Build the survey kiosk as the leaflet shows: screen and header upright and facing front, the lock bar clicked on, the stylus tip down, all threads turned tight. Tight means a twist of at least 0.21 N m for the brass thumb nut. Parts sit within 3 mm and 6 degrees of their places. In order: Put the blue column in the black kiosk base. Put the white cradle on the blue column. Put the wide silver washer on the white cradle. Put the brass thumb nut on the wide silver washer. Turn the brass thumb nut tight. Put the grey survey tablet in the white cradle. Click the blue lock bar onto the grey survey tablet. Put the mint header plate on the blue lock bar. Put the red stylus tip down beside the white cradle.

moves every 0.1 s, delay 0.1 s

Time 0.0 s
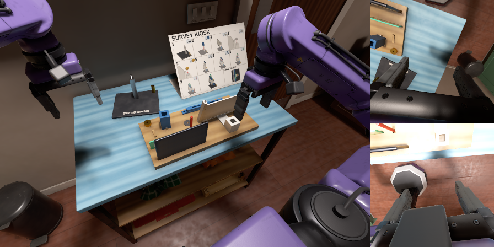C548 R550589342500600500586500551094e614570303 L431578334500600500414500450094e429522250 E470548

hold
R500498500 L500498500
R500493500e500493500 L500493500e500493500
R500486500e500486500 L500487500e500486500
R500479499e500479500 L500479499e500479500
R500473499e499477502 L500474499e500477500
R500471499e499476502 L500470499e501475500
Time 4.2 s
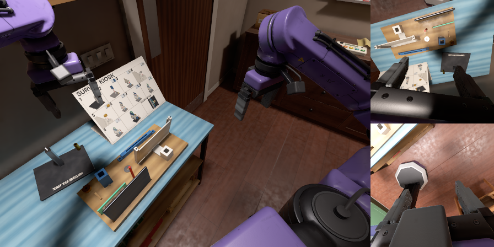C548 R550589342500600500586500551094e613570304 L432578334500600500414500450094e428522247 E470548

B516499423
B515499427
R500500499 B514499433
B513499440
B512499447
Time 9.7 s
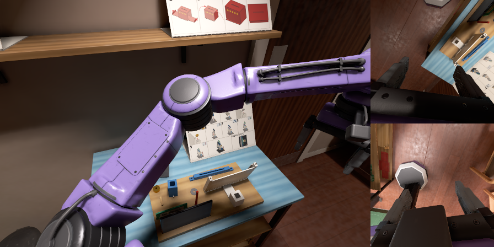C537 R623593206500600500569500427094e599574134 L588582320500600500431500573094e506545324 E547537

hold
hold
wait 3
L494504503
L487509506500502500493
L475516511500507500500e476509525
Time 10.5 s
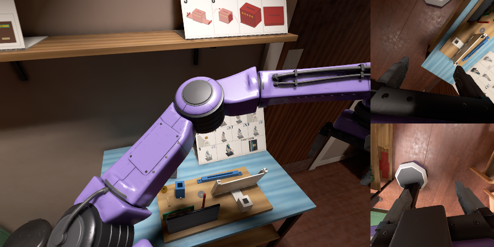C537 R622593201500600500566500425094e595574131 L591583316500600500434500575094e509545324 E549537

L466522515500512500488e468514531
L463524517500517500500e466518532
L465523516500521500496e467519528
L468522514499522501500e470519523
L469521513499523501496e471520520
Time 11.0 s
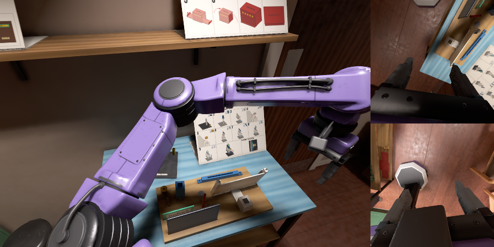C537 R622593201500600500566500425094e596574130 L577592322501600501451500587078e495551337 E549537

L469521513500522501500e471520518
L468521514500522501496e471521516
L468521514500522501500
L468521514500523501496
L469521514500523500500
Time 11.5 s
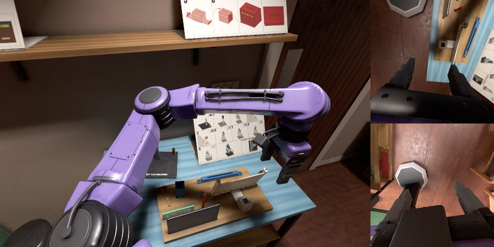C537 R622593201500600500566500425094e596574131 L562602329500600500485500599070e481560345 E549537

L469521514500522500496
L469521514500522501500e470520506
L469521513500522501500e471520504
L469521514500522501500e469519502
L469521514500522500500e469517500
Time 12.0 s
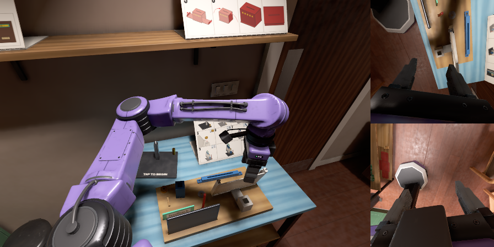C537 R622593201500600500566500425094e596574131 L548612335500600500521500598062e466570349 E549537

L469521514500522500500e467517499
L470521513500522500500
L469522513500522501500
L469522513500522501500
L469521514500522501500
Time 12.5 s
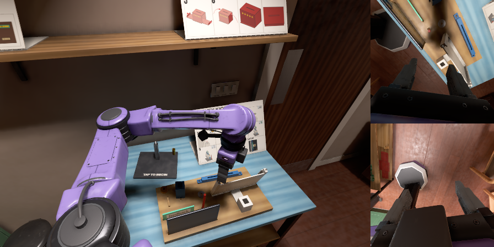C537 R622593201500600500566500425094e595574130 L534622341500600500554500584062e451578348 E549537

L470521514500522500500
L470522513500522500500
L470522513500522500500
L469522513500523500500
L470522513500523500500
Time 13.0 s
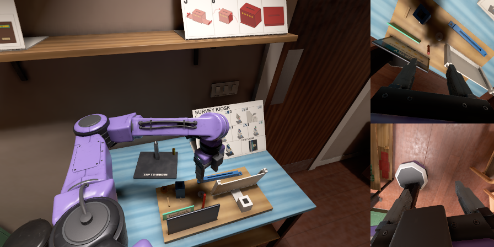C537 R622593201500600500566500425094e595574130 L520632348500600500580500560062e436580343 E549537

L470523513500522500500
L470524513500522500500
L470525514500522500500
L469528514500522500500
L470533514501518500500
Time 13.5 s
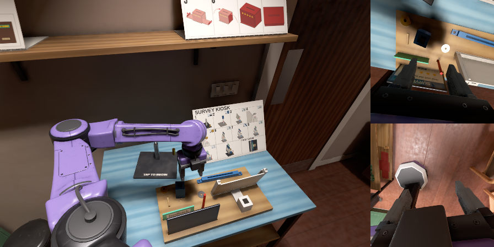C537 R622593201500600500566500425094e595574130 L506643354500600500596500528062e424579337 E549537

L472538512501514500500
L482534508
L491526504500503500500
L499514501
hold
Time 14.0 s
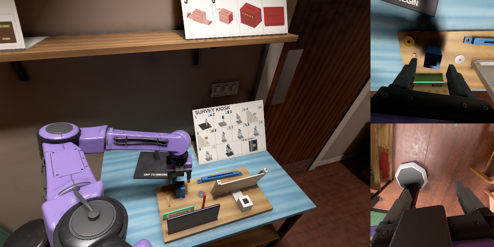C537 R622593201500600500566500425094e596574130 L496658358500600500600500508062e419579333 E549537

L500501499
hold
hold
L500505500
L501510499
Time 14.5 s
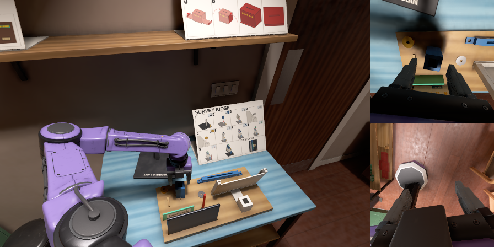C537 R622593201500600500566500425094e595574131 L495660358500600500600500508062e419579333 E549537

L501515499
L501517499
L501516500
L500514500
hold
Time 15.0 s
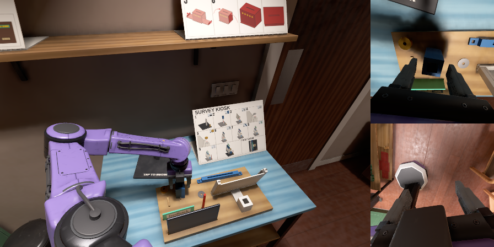C537 R622593201500600500566500425094e595574130 L496666358500600500600500508062e421581335 E549537

hold
hold
L500500499500500500460
L500500500500500500460
L500500500500500500460
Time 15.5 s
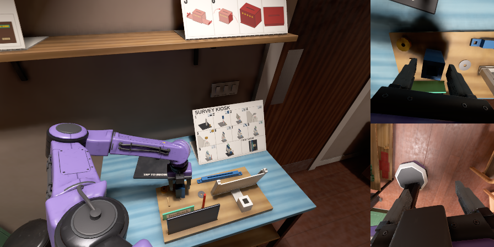C537 R622593201500600500566500425094e595574130 L496668358500600500600500508060e422581335 E549537

L500500500500500500490
L500500500500500500490
L500500500500500500490
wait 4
L500495500
L500489500
L499480502
L496473506
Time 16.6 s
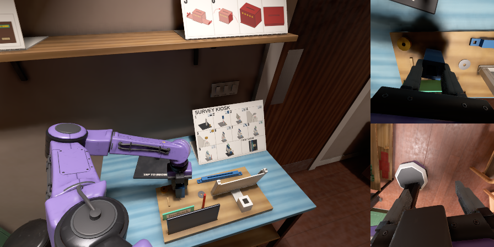C537 R622593201500600500566500425094e595574130 L496667358500600500600500508039e421581334 E549537

L490466517500501500500
L484463527
L479463537500502500500
L476466541
L475468544500502500500
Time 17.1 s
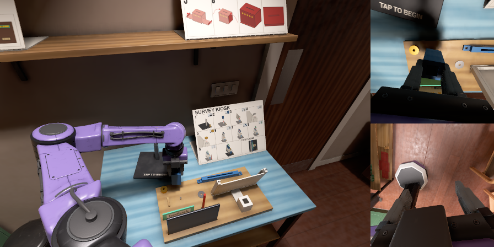C537 R622593201500600500566500425094e595574131 L490652367500600500600500507039e417578331 E549537

L474470545500502501500
L474471545500502501500
L473472545500502500500
L473473546501502500500
L473474547501502500500
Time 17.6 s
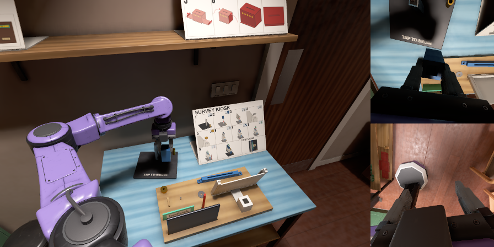C537 R622593201500600500566500425094e595574130 L478638387500600499600500504039e417578331 E549537

L473477547
L472481547501502501500
L476494541
L482506532
L489515518
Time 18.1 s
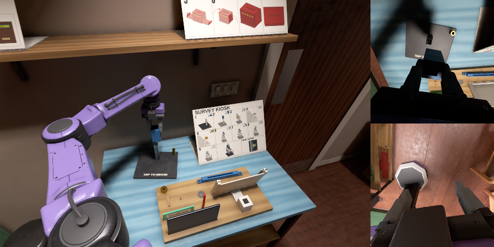C537 R622593201500600500566500425094e595574130 L466628409500600499600500501039e424578336 E549537

L495516508501500500500
L499511501
hold
hold
L500500500
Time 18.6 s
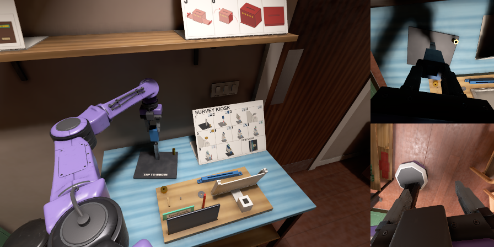C537 R622593201500600500566500425094e595574130 L463634413500600500600500500039e426578338 E549537

hold
L500501500
L500504499500501500500
L500509499
L500514499
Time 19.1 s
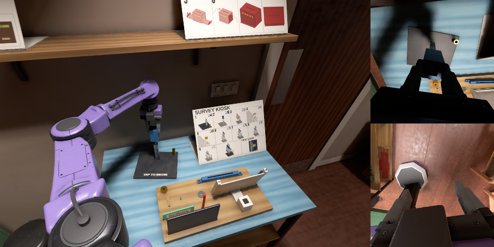C537 R622593201500600500566500425094e595574130 L463635413500600500600500500039e426578338 E549537

L500517500
L500517500
L499516500
L500514500500501500500
L500511500
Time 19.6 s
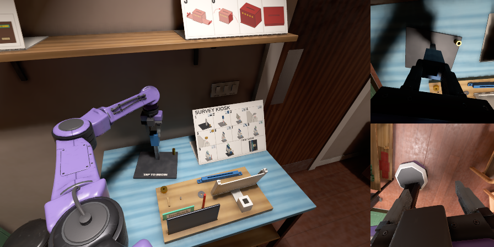C537 R622593201500600500566500425094e595574130 L463643413500600500600500500039e426579338 E549537

L500507500
hold
hold
hold
L500505500
L500511500
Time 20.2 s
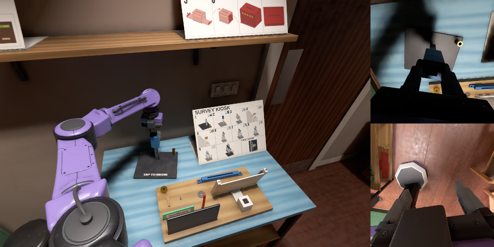C537 R622593201500600500566500425094e595574130 L463645413500600500600500499039e427580338 E549537

L500522500
L500530500
L500537500
L500539500
L500538500
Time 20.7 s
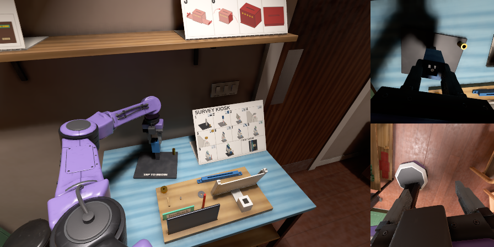C537 R622593201500600500566500425094e595574130 L463656413500600500600500499039e429581339 E549537

L499534500
L500525500
L500516500
L500508500
hold
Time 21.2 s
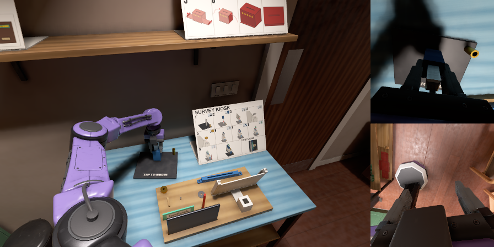C537 R622593201500600500566500425094e595574130 L463670413500600500600500499039e432584341 E549537

hold
hold
L500500500500500500517
hold
hold
hold
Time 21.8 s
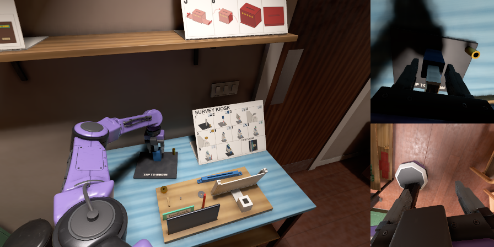C537 R622593201500600500566500425094e595574130 L463671413500600500600500499056e433585341 E549537

L500496499
L500489499
L500476500
L500462500500502500500
L503451498500505501497
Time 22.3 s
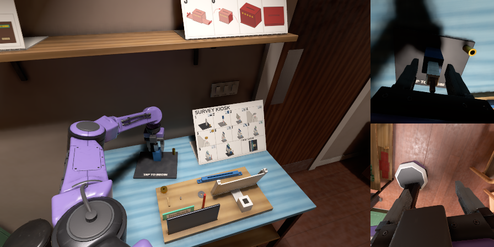C537 R622593201500600500566500425094e595574130 L463665413500600500600500499056e431583341 E549537

L508443494500510502500
L518444488500515503496
L530451481500518504500
L540463474500519504495
L548473470500520504500
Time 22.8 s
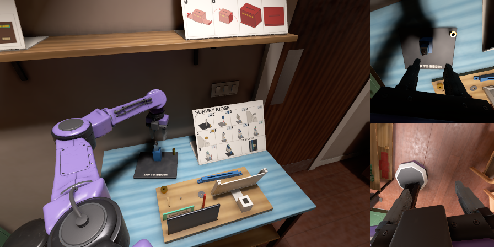C537 R622593201500600500566500425094e596574131 L471641408497600502598504479044e426579338 E549537

L552482467500520504495
L554488466501520504500
Re500499500 L554492466501520504495e518502510
L555495465501520503500
L555497465501519503496
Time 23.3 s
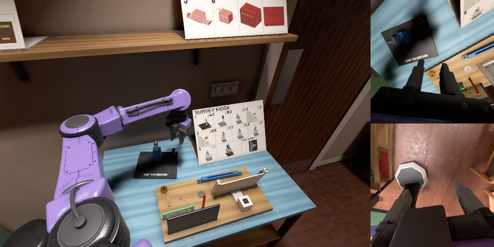C537 R622593201500600500566500425094e595574131 L495634393491599506586511450034e430578340 E549537

L555498466502519503500
L554498466502519503500
L554499466502520502500e535502511
L555500466502520502500e538504510
L555502466502520502500e541504509
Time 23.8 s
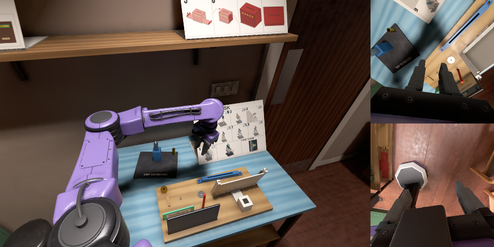C537 R622593201500600500566500425094e595574130 L520633378489599512565516426030e444578346 E549537

L555502466503519502500e544503507
L555503467503519501500
L555504467503519501500
L555506467503519501500
L551512470503516501500e546508496
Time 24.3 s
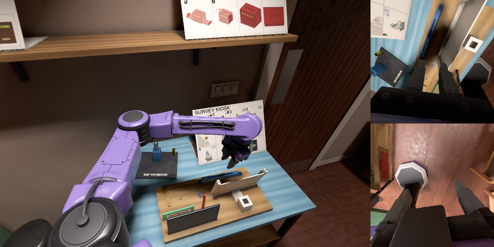C537 R622593201500600500566500425094e595574130 L546635362491598520539522410030e464580349 E549537

L543521477502511500500e541513494
L530526487501506499500e528517494
L514525497
L503518502500501499500
hold
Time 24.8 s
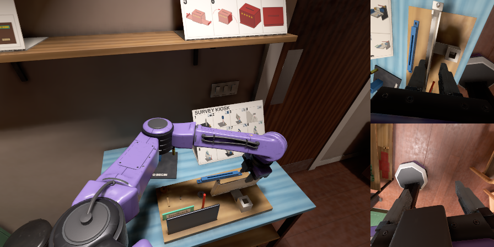C537 R622593201500600500566500425094e595574130 L561644355493597523526524407030e481585347 E549537

L499503501
hold
hold
hold
L499504502
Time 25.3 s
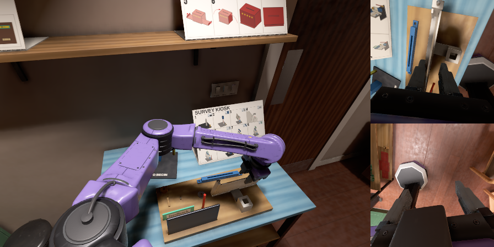C537 R622593201500600500566500425094e595574130 L561646355493597523526524407030e481586347 E549537

L498509504
L498515505
L499517506
L499517505
L499516504
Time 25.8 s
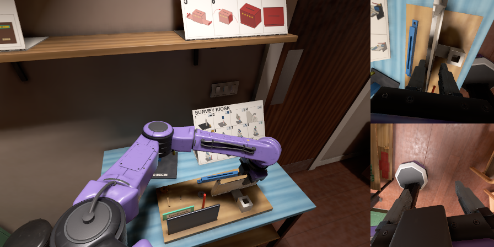C537 R622593201500600500566500425094e595574130 L560651357493597523526524407030e480588347 E549537

L499514503
L499512503
hold
hold
hold
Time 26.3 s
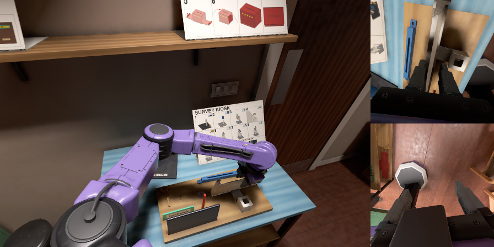C537 R622593201500600500566500425094e595574130 L560657358493597523526524406030e481590347 E549537

L500500500500500500470
hold
hold
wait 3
L499494500
L496486501500499500500e495497502
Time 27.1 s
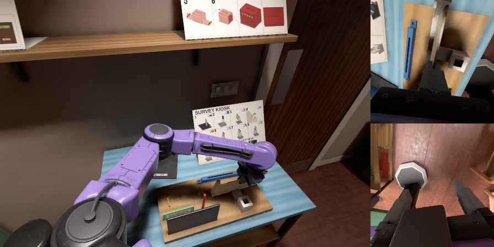C537 R622593201500600500566500425094e595574130 L560657358493597523526524407003e481590347 E549537

L487477506500494500500e488492504
L477472510500488500500e481489505
L473473512501483500500
L473478511501480500500
L475483510500478500500
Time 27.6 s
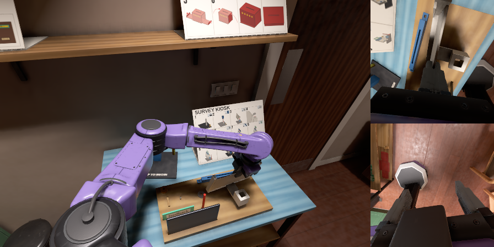C537 R622593201500600500566500425094e595574130 L553648361490597522538524411003e474586348 E549537

L476486510500478500500
L476487510500478500500
L476487510500478500500
L475487510500478500500
L476488509500478500500e484495500
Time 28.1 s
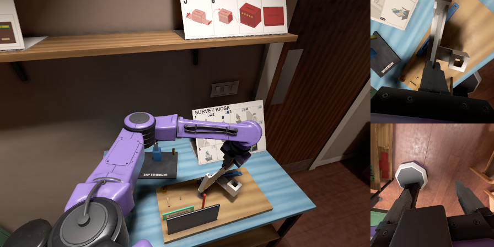C537 R622593201500600500566500425094e595574130 L542642366484597517566524429003e467581349 E549537

L476488510501478500500
L476489510501478500500
L476488510500478500500
L476488509500478500500
L476489509500478501500
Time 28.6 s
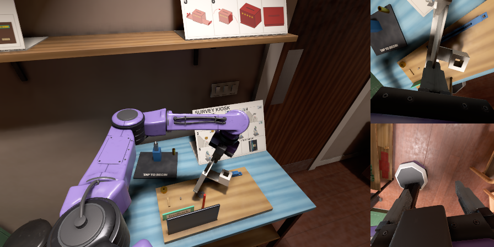C537 R622593201500600500566500425094e595574130 L530637370479597511587524456003e459578349 E549537

L477489509500478500500
L477490509500478500500
L477489509500478500500
L476489509500479500500
L476489509500479500500
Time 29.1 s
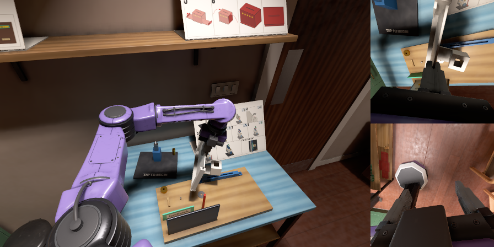C537 R622593201500600500566500425094e595574130 L520632374476597502597524490003e452575348 E549537

L477490509500479500500
L477490509500478501500e485500496
L477490510500478501500
L477490509500478500500
L477490510501478500500
